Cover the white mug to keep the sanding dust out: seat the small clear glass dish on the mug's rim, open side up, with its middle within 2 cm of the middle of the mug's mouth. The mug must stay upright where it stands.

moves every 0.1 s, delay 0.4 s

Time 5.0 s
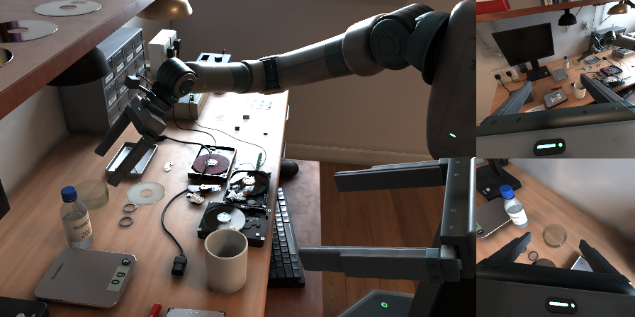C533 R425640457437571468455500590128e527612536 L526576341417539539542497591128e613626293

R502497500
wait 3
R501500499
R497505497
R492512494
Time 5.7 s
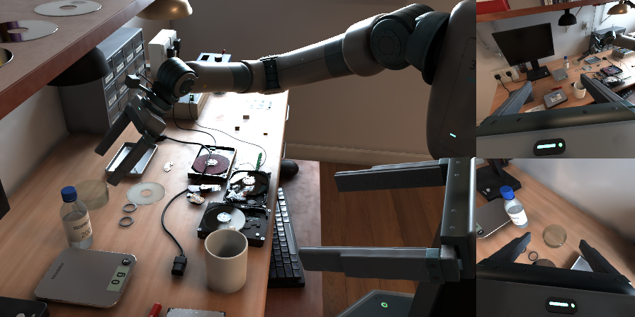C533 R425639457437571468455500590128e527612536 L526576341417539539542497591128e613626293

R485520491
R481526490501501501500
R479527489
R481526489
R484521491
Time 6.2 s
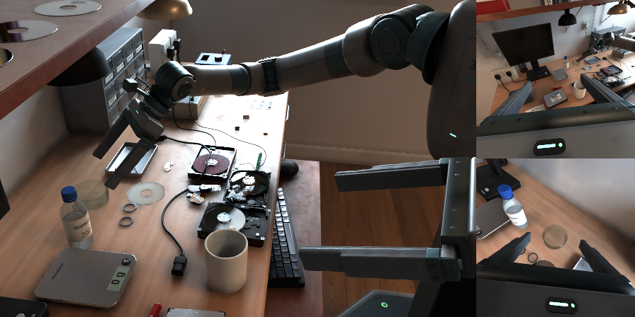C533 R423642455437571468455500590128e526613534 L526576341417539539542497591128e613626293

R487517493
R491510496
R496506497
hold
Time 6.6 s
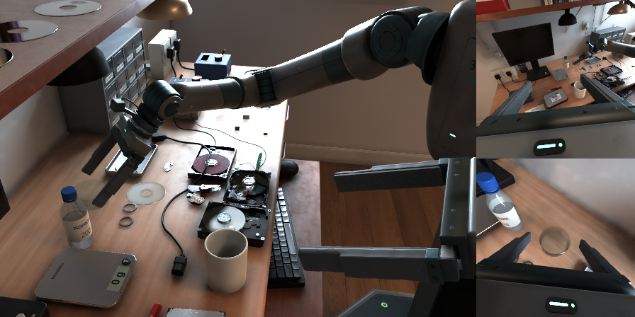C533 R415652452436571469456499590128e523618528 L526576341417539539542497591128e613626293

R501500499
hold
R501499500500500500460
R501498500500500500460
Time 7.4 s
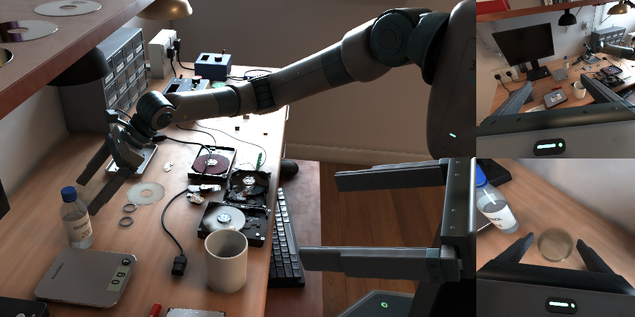C533 R412656450436571469456499590098e521621523 L526576341417539539542497591128e613626293

R501498500500500500490
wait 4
R504491498
R508482496
R518470490500497500500
R528463483500494500500
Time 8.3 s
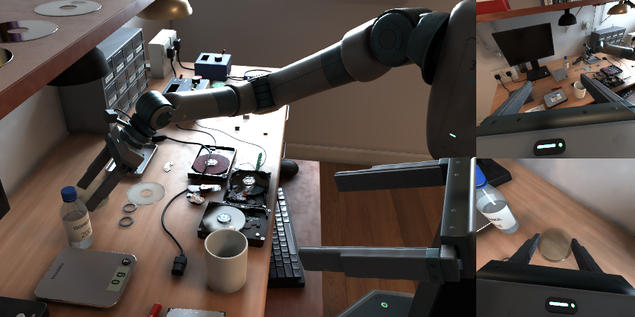C533 R412656450436571469456500590083e521621523 L526576341417539539542497591128e613626293

R540461476500490500500
R549464470500486500500
R555469466499482500500
R558473464499480500500
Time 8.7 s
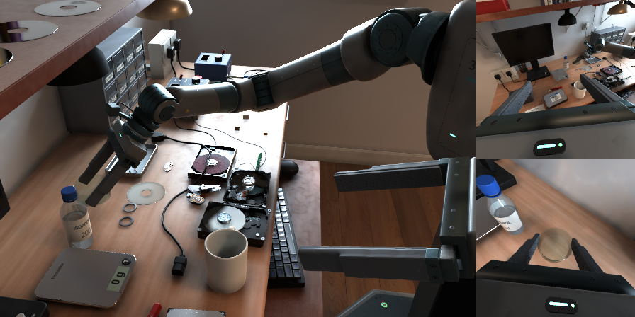C533 R415650448437571468455500589083e521620524 L526576341417539539542497591128e613626293

R560477462500478500500
R561479461500477500500e497483508
R561481459500476499500e494483506
R560482459500476499500
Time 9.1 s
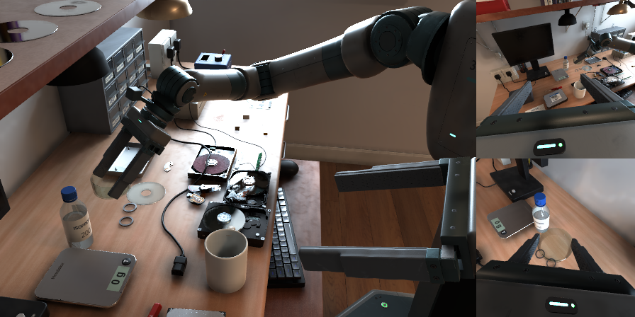C533 R432638438443570458441499580083e521614530 L526576341417538539542497591128e613626293

R559482458499476499500
R558482457499476500500
R558483456499476500500
R558484455500476500500
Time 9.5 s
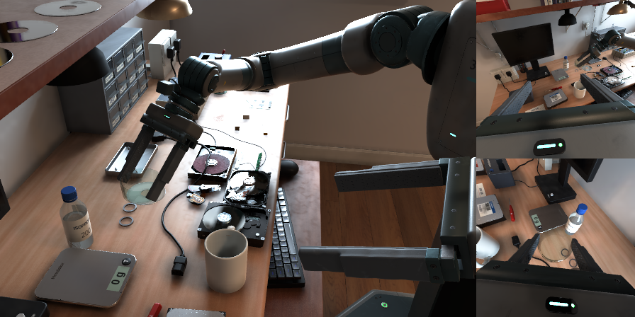C533 R452631424456571445421499562083e521609533 L526576341417539539542497591128e613626293

R558487454500478499500
R556490454499479499500
R550497458499483499500
R542504466499486500500
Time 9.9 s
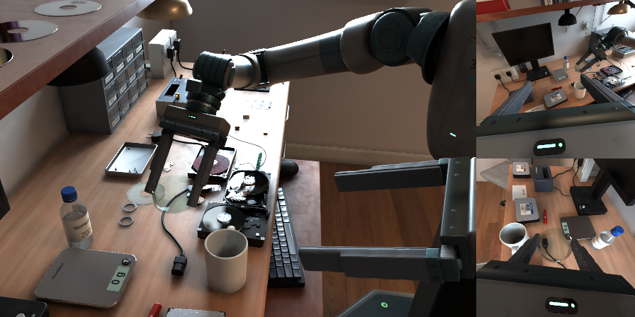C533 R472626410473571435407499538083e517606531 L526576341417539539542497591128e613626293

R530509476500491500500
R520510485500494500500
R510507493
L501499500
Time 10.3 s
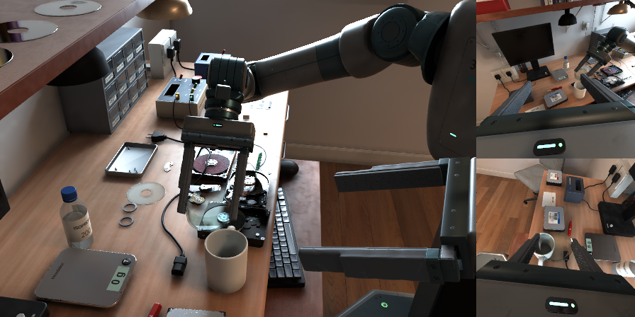C533 R490624394489571430401500515083e510611519 L526576341417539539542497591128e613626293

hold
hold
hold
R501505500
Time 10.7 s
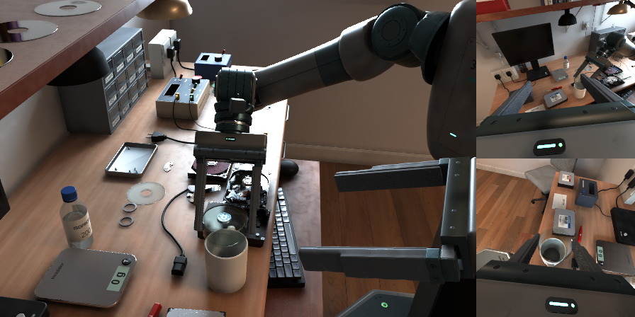C533 R497627389494571430400500508083e509616513 L526576341417539539542497591128e613626293

R501510500
R501513500
R501512500
R501509500
R501506500
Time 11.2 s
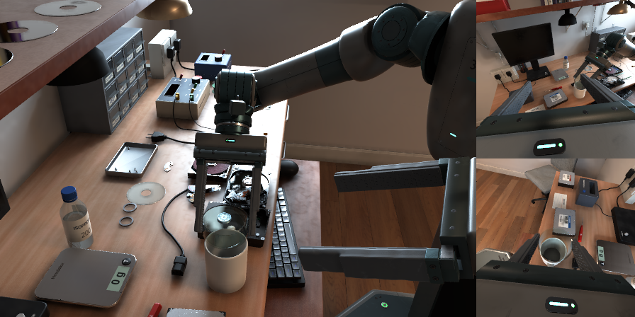C533 R497628389494571430400500508083e509616513 L526576341417539539542497591128e613626293

hold
hold
hold
R501501501500500500526
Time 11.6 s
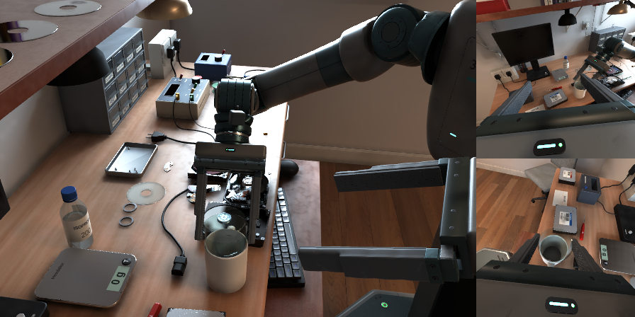C533 R497633389494571429400500508083e511618514 L526576341417539539542497591128e613626293

hold
hold
R501499500
R501497501500500500520
R502491505
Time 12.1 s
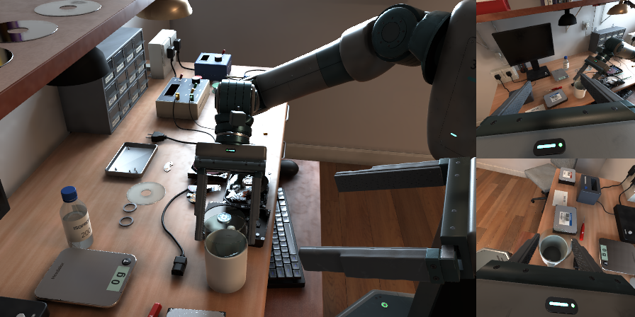C533 R497633389494570429400500508084e512619514 L526576341417538539542497591128e613626293

R502482511
R503470519
R503460525
R504454528
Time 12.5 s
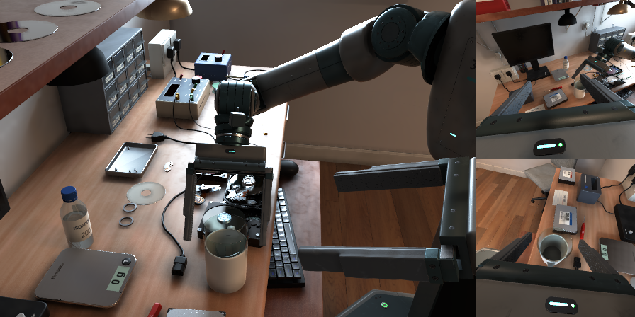C533 R497633389494570429400500508128e512619514 L526576341417539539542497591128e613626293

R504454528
R504462524
R503472518
R502483510
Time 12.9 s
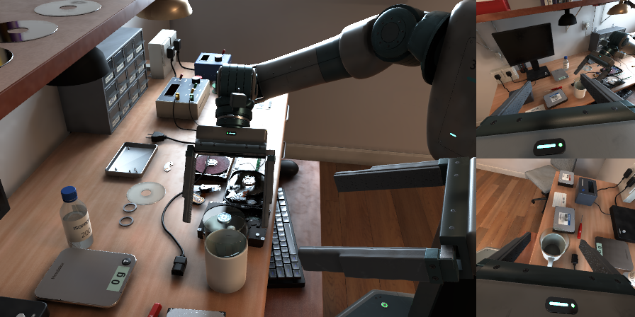C533 R497625395494570429400500508128e510611520 L526576341417538540542497591128e613626293

hold
hold
hold
hold
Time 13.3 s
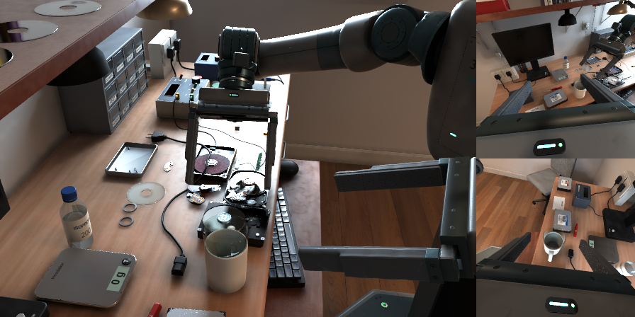C533 R498611404494570429400500508128e510598528 L526576341417538539542497591128e613626293

hold
hold
hold
hold
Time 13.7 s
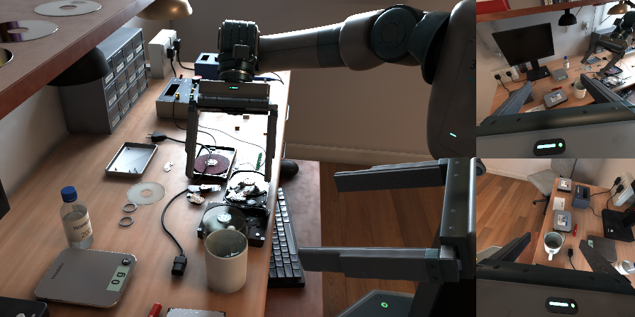C533 R498609405494570429400500508128e510596529 L526576341417539539542497591128e613626293

hold
hold
hold
hold
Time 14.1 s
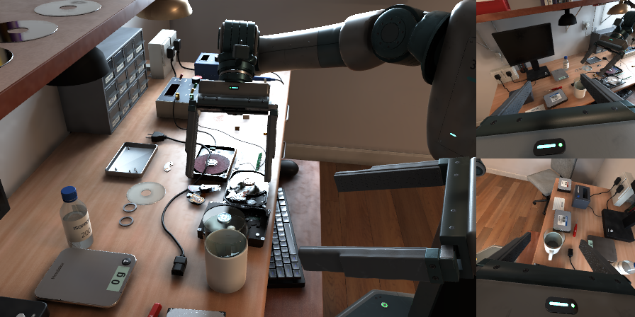C533 R498609405494570429400500508128e510596529 L526576341417539539542497591128e613626293

hold
hold
hold
hold
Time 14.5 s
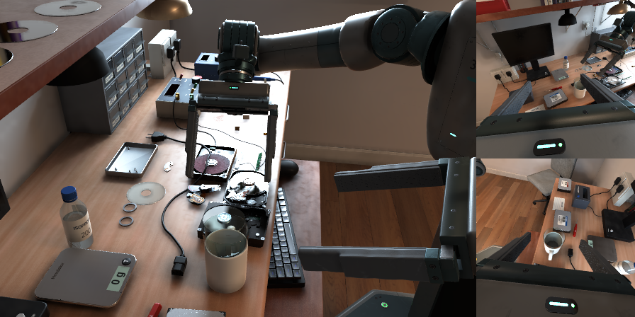C533 R498609405494570429400500508128e510596529 L526576341417539539542497591128e613626293

done
